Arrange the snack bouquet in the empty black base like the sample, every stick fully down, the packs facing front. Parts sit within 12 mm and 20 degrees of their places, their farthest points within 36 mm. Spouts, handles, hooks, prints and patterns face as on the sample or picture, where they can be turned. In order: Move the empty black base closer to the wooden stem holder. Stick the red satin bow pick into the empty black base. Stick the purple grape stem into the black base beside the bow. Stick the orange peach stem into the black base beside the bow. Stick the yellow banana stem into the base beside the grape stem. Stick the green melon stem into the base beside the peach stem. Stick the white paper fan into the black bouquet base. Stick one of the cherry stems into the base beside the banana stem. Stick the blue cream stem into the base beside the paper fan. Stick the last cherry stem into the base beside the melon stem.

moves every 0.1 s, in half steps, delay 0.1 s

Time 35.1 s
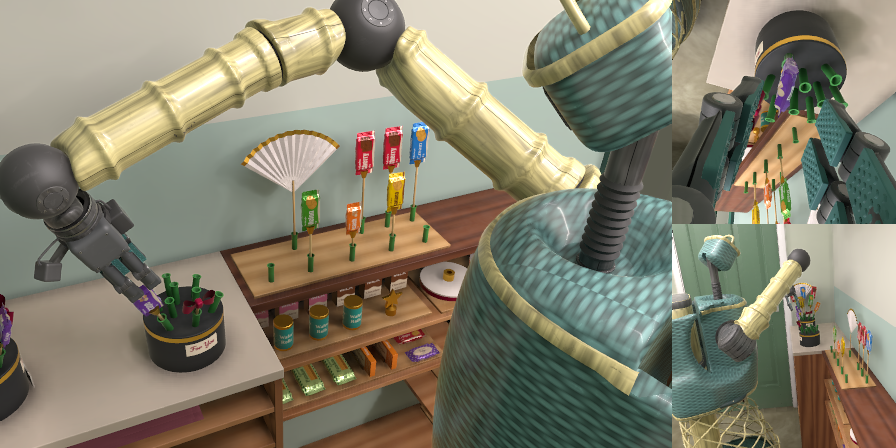C533 R432641434524588540441481579040e513563479

R571462555493504502500
R577464561491504502500
R578470565491504502500
R579474571491504502500
R578484575491504502500
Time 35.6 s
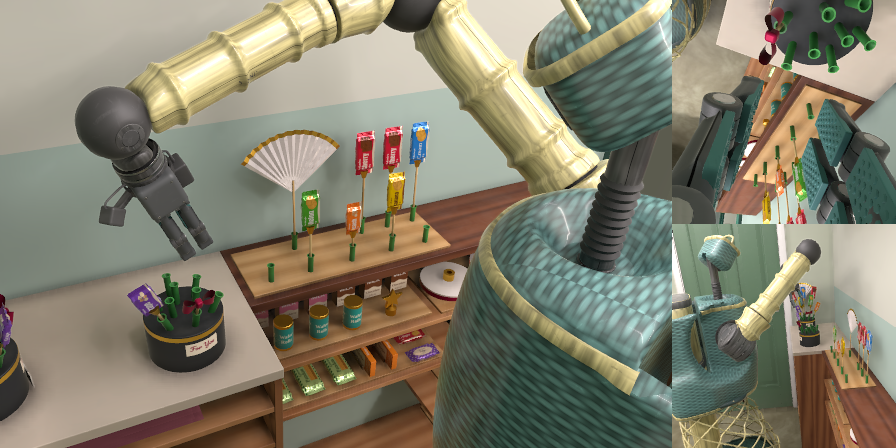C533 R451632448522592533444484581040e531554500

R575492577491504502500
R573500580493504502500
R570506582493506502500
R568508581493506502500
R568506581493504502500
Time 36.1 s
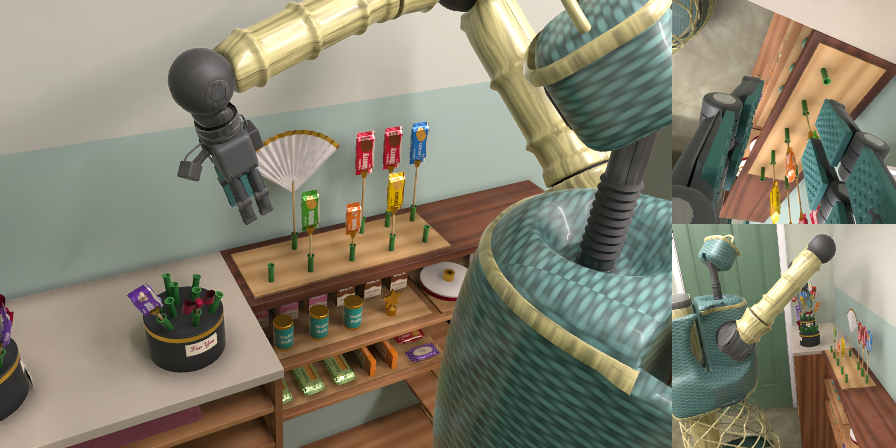C533 R471630470520595525447489584040e556552523

R568506581493504502500
R569508579493504504500
R568510581493504504500e601534565
R568512581493504504500e600538560
R566518581493504502500e598540554
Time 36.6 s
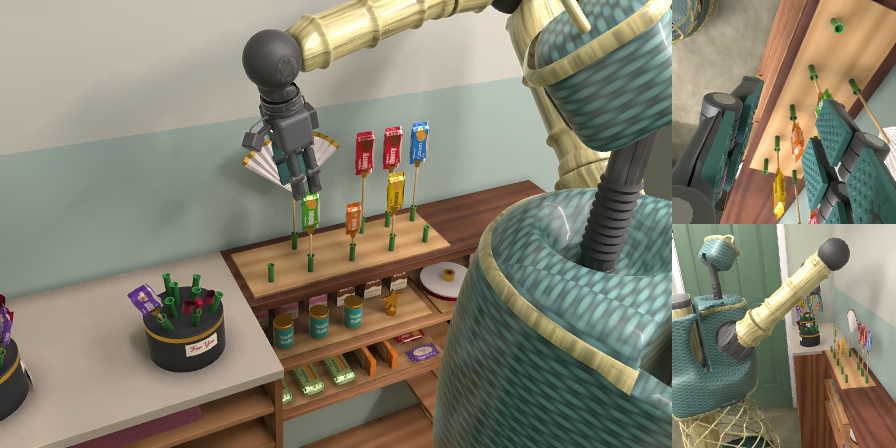C533 R488632490517597519451492587040e583559542

R564522580493504502500e597544549
R558532581493504504500e592550544
R554540580493504504500e589554541
R547550574491504502500e578558536
R540558564491504502500e564558531
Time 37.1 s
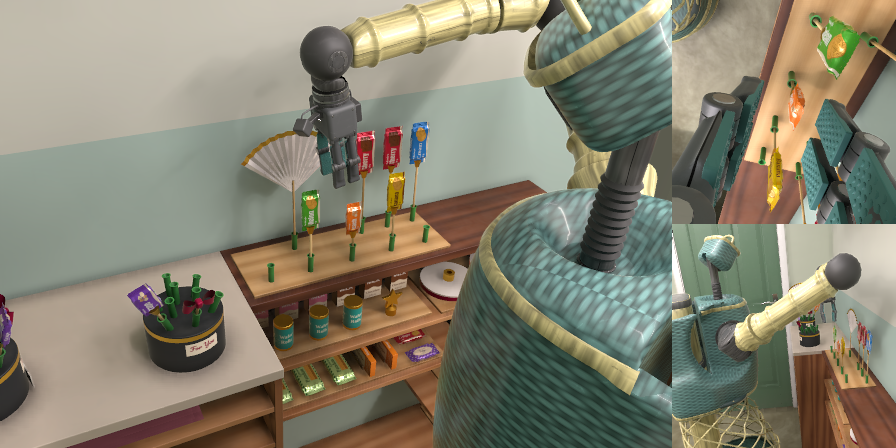C533 R508640515513599510455497589040e610572556

R528560544493502502500e546550524
R516556525495502503500e527538517
R508544510e512524511
R501526502
R500512498500500500500
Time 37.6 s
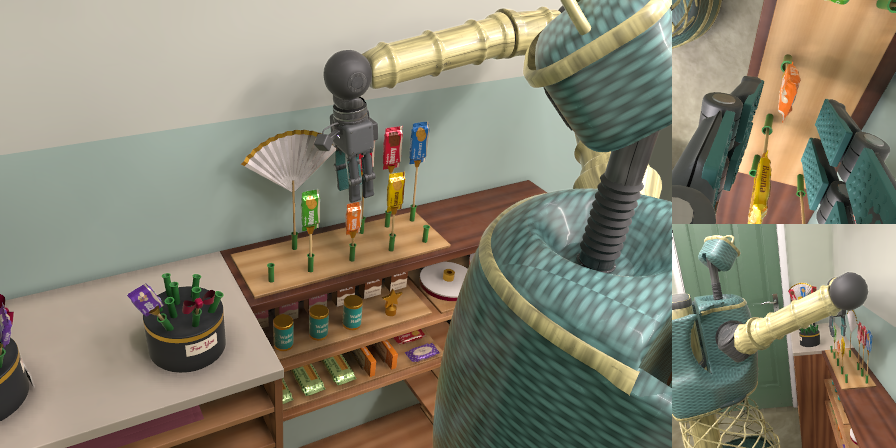C533 R515656526511599503457502590040e621584562

hold
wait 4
R498498500
hold
hold
hold
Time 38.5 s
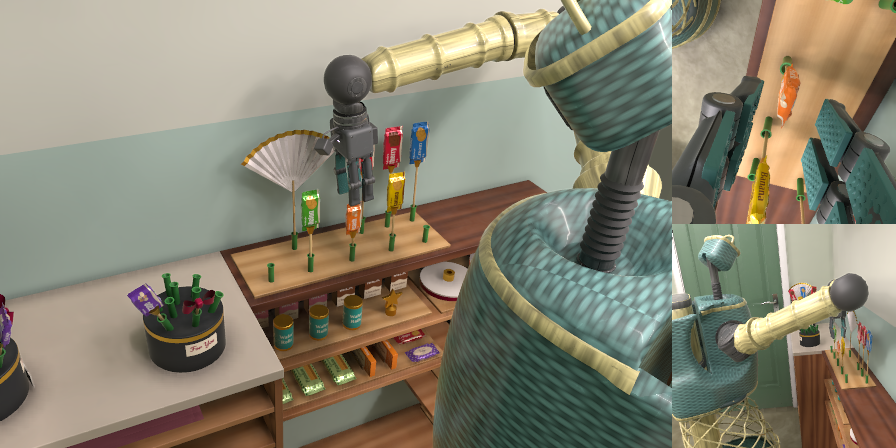C533 R515657526511599503457502590040e621585562

R499518498
R499538498
R499546498
R499542498
R500532498
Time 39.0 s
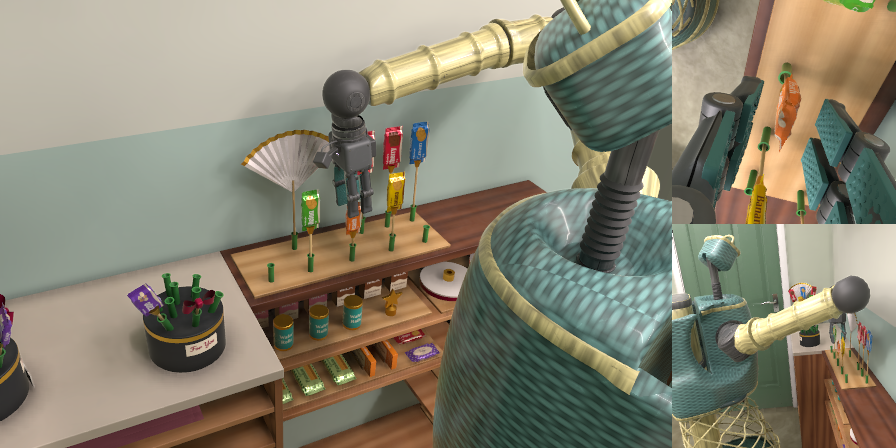C533 R514665525511599503457502590040e620587563

R500522498
R500512498
hold
hold
R500500500500500500470
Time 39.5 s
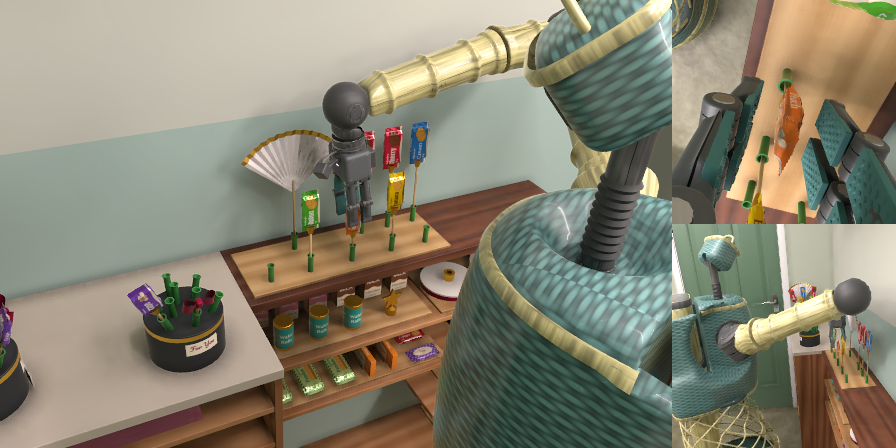C533 R515669525511599503457502590040e619588564

hold
hold
hold
R498500500500500500497
hold
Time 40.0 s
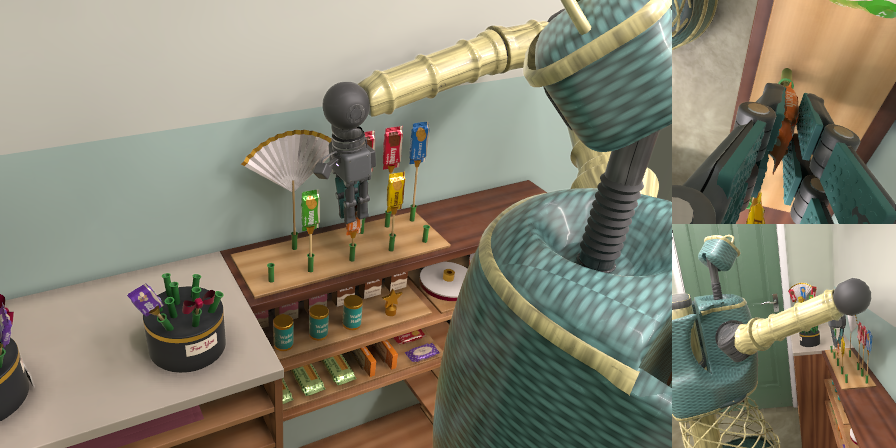C533 R515669525511599503457502590011e619589564

hold
hold
R500480498
R500460498
R500444500e510486494
R498440500
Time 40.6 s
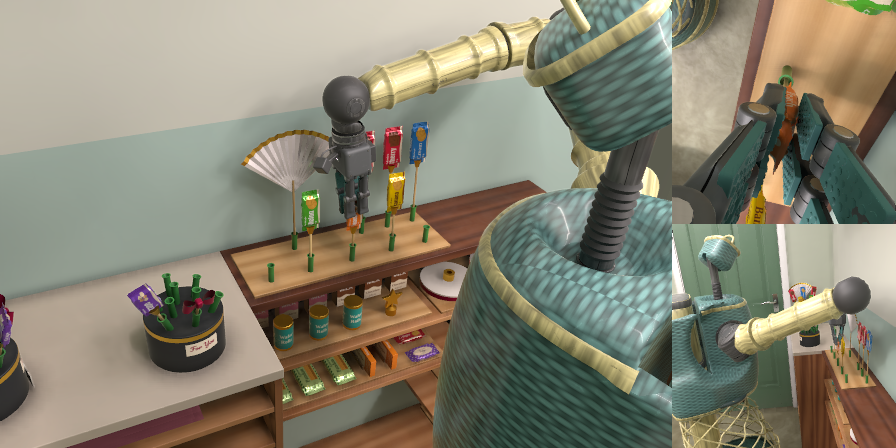C533 R515665525511599503457502590011e619587563

R497448495500500502500
R497458487501498504500
R494456466500496506500
R488452441500494508500
R476454424501492511500
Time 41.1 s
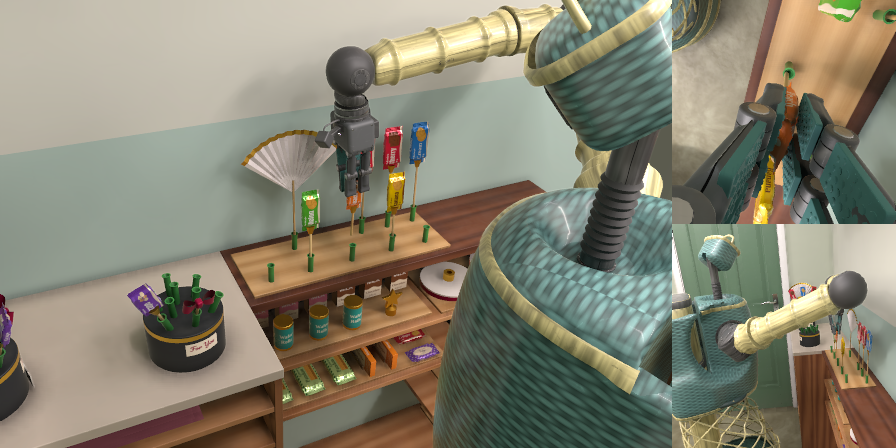C533 R514653523508600503456501590011e621582561

R466458415501492513500
R453470416499492514500e452472486
R443480415498492516500e442476485
R436488418498492516500e435474481
R434488419499492514500e429474478
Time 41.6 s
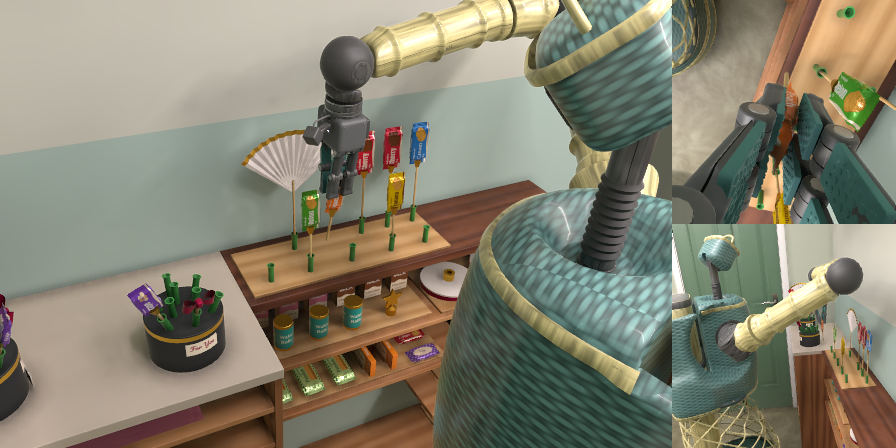C533 R503641500495600504449494586011e610573556

R431490421499492514500e427476478
R431492421498492516500e426478475
R431492421500492516500e426478473
R431494421500490515500
R434498428499492514500
